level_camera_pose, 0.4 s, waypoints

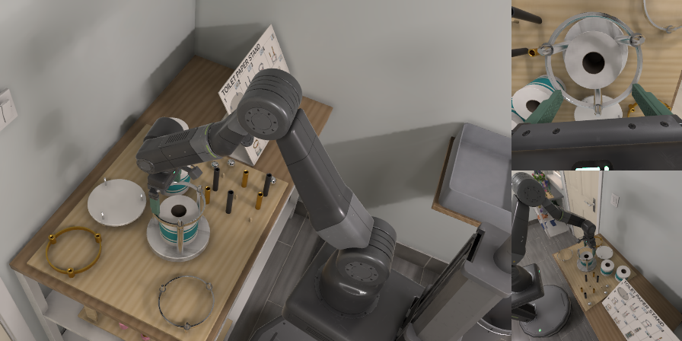R -114 1129 839, 0 100 0, -36 0 -93, 110. Base. Camera 2066, 9 76 64, 99 -11 0
R472782460500600500464500407110 B500500500

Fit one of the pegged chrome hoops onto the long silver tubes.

R472787460499600500465500406110
